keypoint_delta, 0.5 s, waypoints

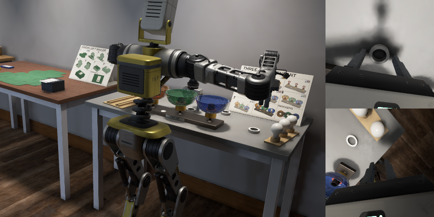R 478 401 1395, 0 100 0, 34 0 -94, 28. L 200 574 1839, 0 100 0, 87 0 -49, 76. Base. Camera 599, 1 30 95, 100 -5 0

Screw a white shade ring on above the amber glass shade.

L500509500499501500499501501
